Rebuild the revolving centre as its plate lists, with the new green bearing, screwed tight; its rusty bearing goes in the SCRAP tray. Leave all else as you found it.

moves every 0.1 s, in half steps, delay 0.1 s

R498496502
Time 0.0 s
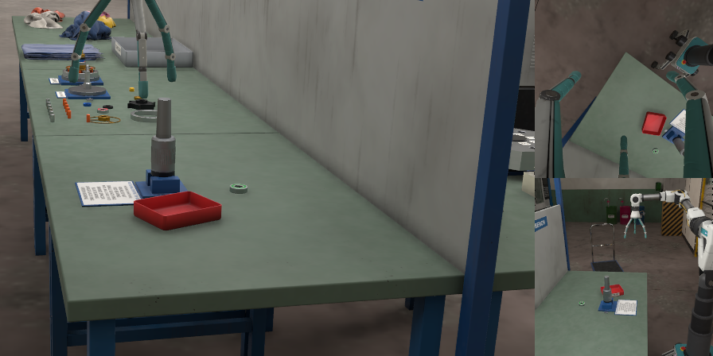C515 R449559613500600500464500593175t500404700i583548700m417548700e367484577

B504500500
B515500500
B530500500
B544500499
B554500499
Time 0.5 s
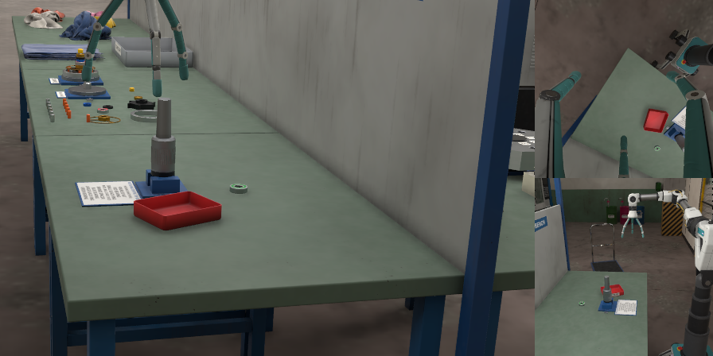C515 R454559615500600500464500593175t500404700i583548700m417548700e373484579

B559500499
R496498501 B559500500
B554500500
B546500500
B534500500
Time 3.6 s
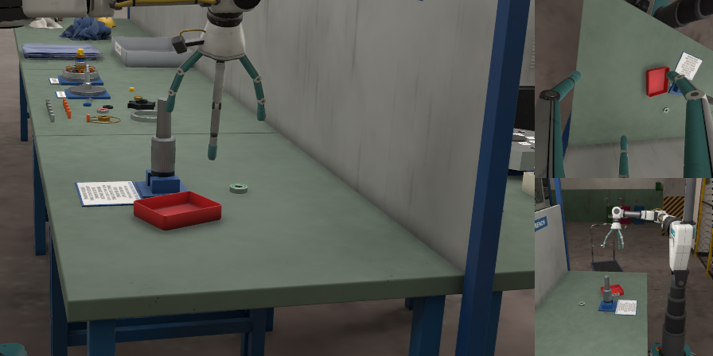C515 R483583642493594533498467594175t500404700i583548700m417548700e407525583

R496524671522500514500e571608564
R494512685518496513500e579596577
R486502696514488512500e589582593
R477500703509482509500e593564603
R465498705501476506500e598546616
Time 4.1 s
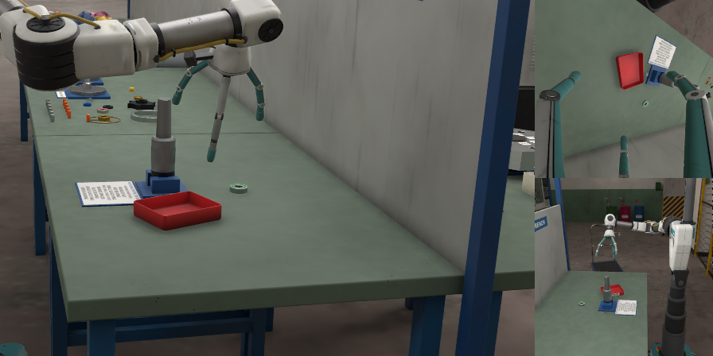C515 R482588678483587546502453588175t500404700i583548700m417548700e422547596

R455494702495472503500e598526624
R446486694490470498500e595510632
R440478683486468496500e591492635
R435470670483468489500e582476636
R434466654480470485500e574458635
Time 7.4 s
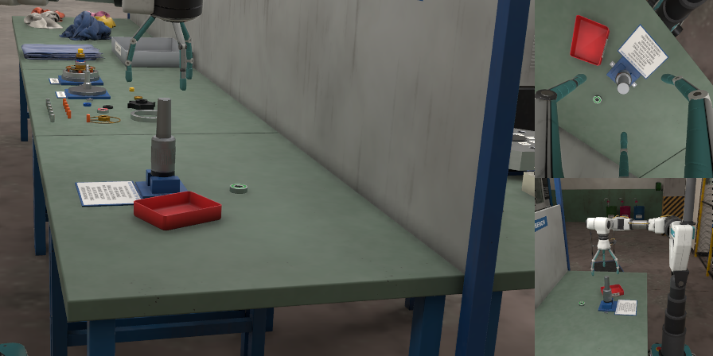C515 R449584755500600500450500587155t500416700i573542700m427542700e460526668

R494612497500506500500t500511500i491495500m509495500
R496610501500506500500t500511500i490495500m510495500
R498604502500506500500t500511500i490495500m510495500
R498594502500506500500t500511500i490495500m510495500e489560492
R496574501500506500500t500511500i490494500m510494500e489552490
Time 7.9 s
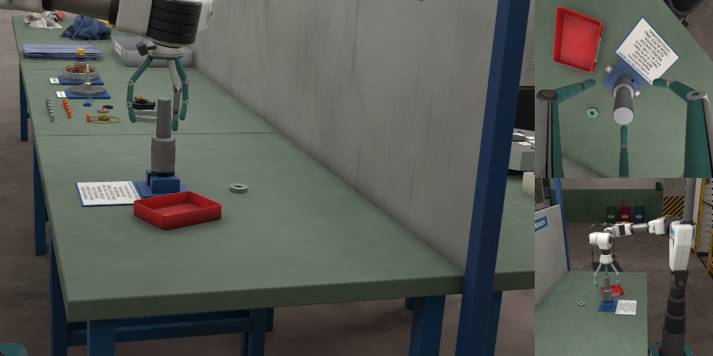C515 R448607753500600500454500589119t500435700i557533700m443533700e459538666

R496554501t500511500i490494500m510494500
R498530502500504498500t500502500i498499500m502499500
R498516500t500512499i485491499m515491499
Rt500502500i498499500m502499500
Rt500502500i498499500m502499500
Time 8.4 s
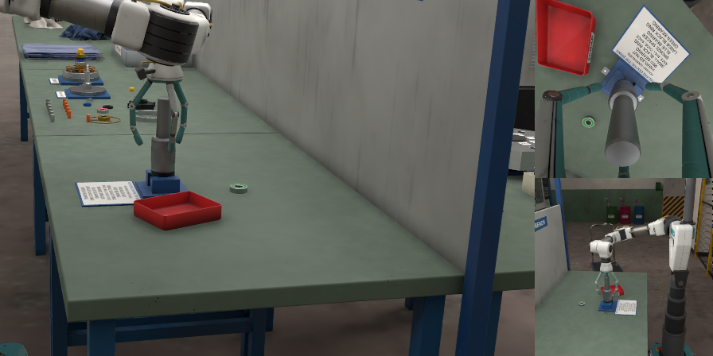C515 R448619753500600500457500590088t500449700i544525700m456525700e457545665

Rt500499500
R498498502t500501500
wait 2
Rt500506500i495497500m505497500
Rt500511500i490494500m510494500
R498498500t500512500i490494500m510494500
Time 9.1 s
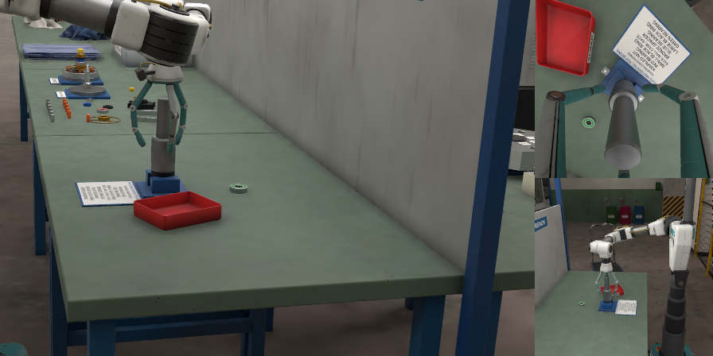C515 R448619753500600500457500590077t500456700i539523700m461523700e457546665

R500498500t500512500i489494500m511494500
Rt500501500i499499500m501499500
Rt500512497i484491496m516491496
R498498502500498500500t500529491i465479487m535479487
Rt500544483i447469473m553470473
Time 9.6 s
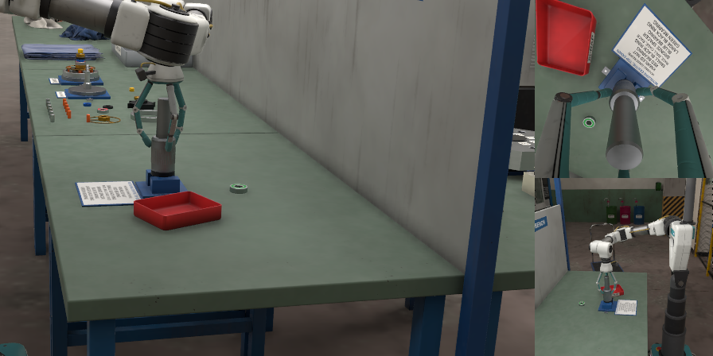C515 R448619753500600500457500590049t500470699i527516699m473516699e457546665

Rt500545482i444468470m555468470
hold
Rt500543483
R496496501500498500500
R496496501500490500500
R496496501500478500500
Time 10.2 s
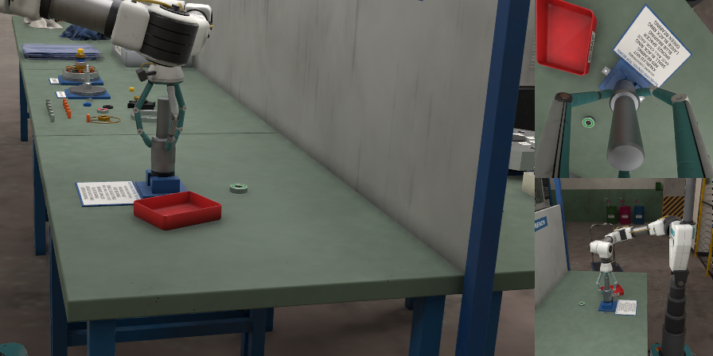C515 R448619753500600500455500590047t500472698i526516699m474516699e457546665

R498496502500468500500
R498496502500462500500
R499496504498454498500i449465470m558472470
R499496504498446498500i452463471m560475470
R501494504500432498500
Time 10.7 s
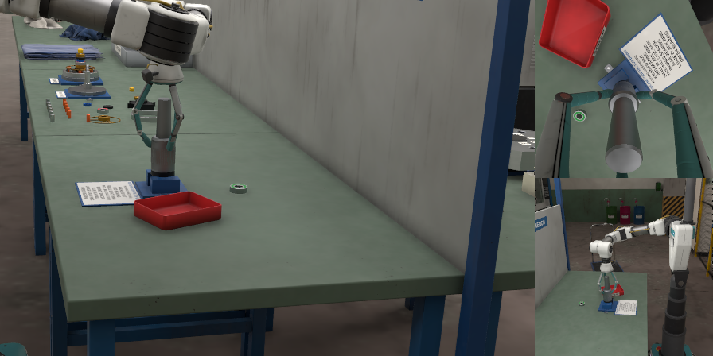C515 R448619753500600500435500576047t500471698i521519699m470511699e457545665

R501494504500416500500i454461472m562477470
R499494504500392500500
R497496504500374500500
R496496501500362500500i447465470m557471470
R496496499500358498500i445468470m554470470
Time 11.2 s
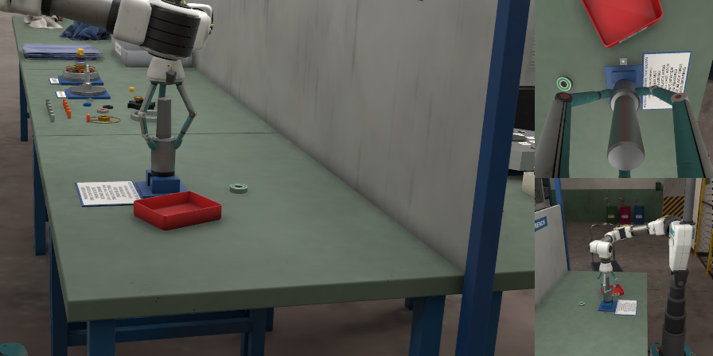C515 R448619754500600500401500517047t500471698i528514699m476517699e458543665

R496496497500358498500
R496496497500358498500e504476499
R496496497498358500500
R498494498498356500500
R498496498500356500500i444468469m554469470
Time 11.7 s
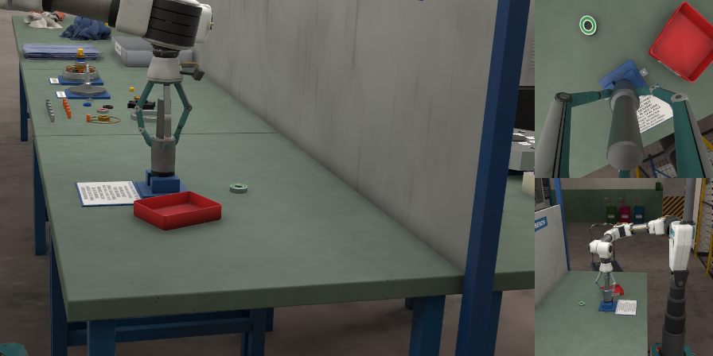C515 R448619754500600500427500432047t500471698i527514699m475516699e459539666

R498496498500356500500
R498496498500358498500
R498496498500358498500
R498496498500358500500
R500494498500358500500
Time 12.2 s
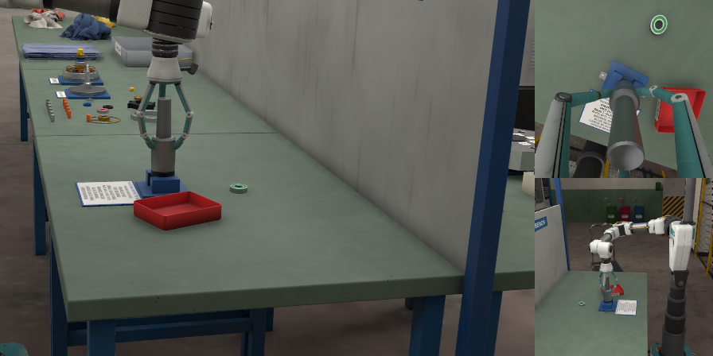C515 R448619753500600500530500405046t500471698i527515699m475516699e459536666

R500496500500358500500
R500496500500358500500i444469469
R500496500500356500500
R500496500500356500500e502482498
R500494500500356500500
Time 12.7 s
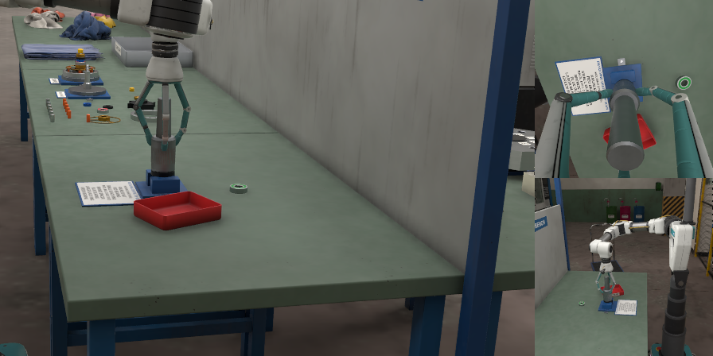C515 R448619753500600500597500476046t500471698i527515699m475516699e460534666

R500494500500358500500
R500496502500358500500
R500496502500358500500
R500494502500358500500
R500494502500364500500
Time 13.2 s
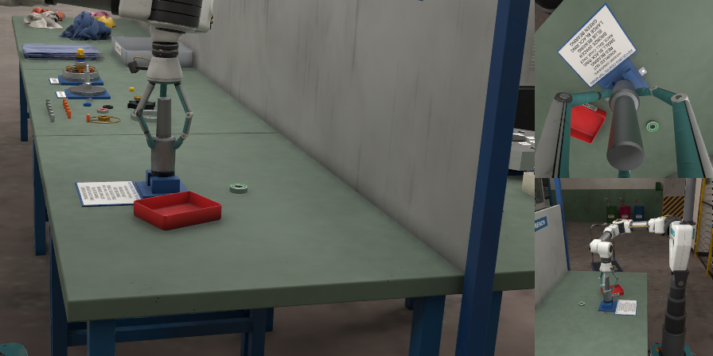C515 R448619753500600500571500571046t500471698i527515699m475516699e460531666

R498496502498402500500
hold
Rt500543484i444470470m554469470
R498496502500494500500
hold
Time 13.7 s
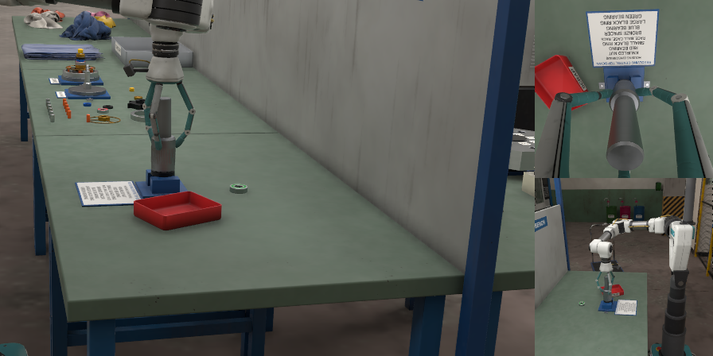C515 R448619753500600500525500597047t500471698i527515699m475516699e460530667

Ri444469469m555469470
hold
Rt500522494i469483489m530483489
R498496502500502500500t500501500i500500501m500500501
R498496502500506500500t500499500i501500500m499500500
R498496502500510500500t500499500i501501500m499501500
R498498502498526500500t500499499i501501499m499501499
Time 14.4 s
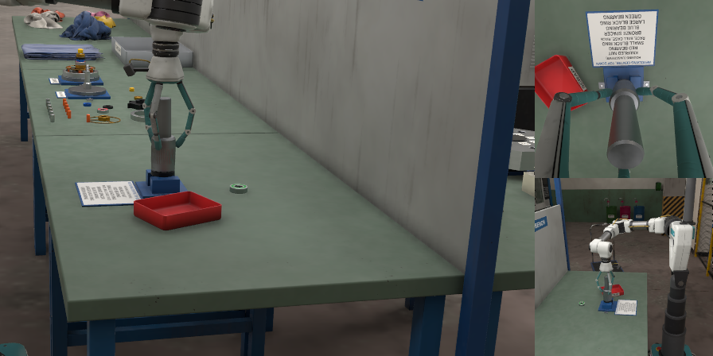C515 R448619753500600501526499596052t500468698i529516700m472517700e460530666

R498498502498550500500t500499500m499501500
R496498501500580500500t500494501i504503500m495502500
R496498501500610500500t500493501i504503500
R498498500500630500500t500495501e499506492
R498498500500640500500t500499500i501500500
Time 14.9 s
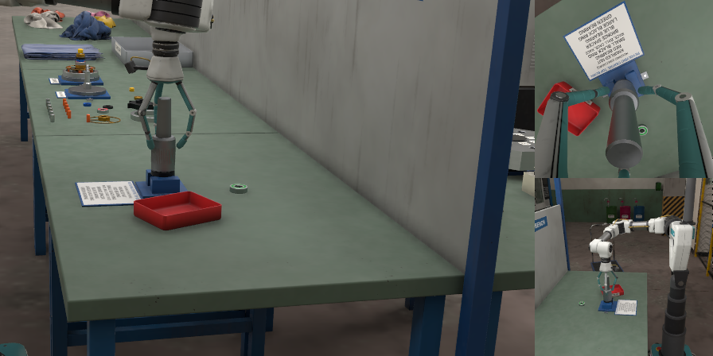C515 R448619753500600500569500572063t500461699i533519699m468519699e460531667

R498498502500642500500t500501500m499500500
R496498501500644500500
R498498502500644500500
R498498500500646500500
R498498500500646500500e499506496
